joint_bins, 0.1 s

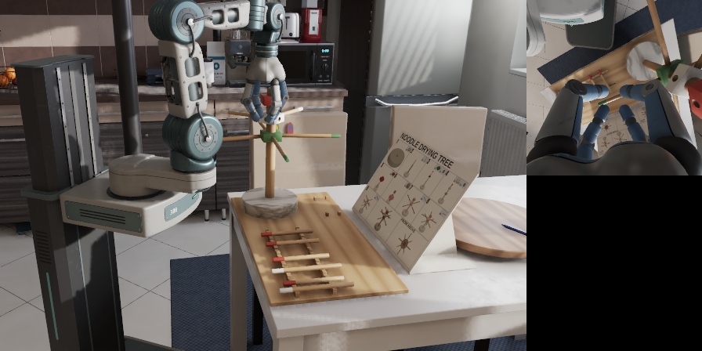R joints -2 -61 -14 111 -11 83 24, 308 245 1104, -1 1 -100, 63 77 0, 33, tips 0 -26 157, 26 0 157, 0 26 157, -25 0 157. Torso joints 582. Base. Camera 817 -1086 1439, -34 88 -34, 93 36 1

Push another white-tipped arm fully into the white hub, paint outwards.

139 129 129 137 135 118 102 52 128 128 128 128 128 128 128 128 128 128 128 128 128 128 128 128
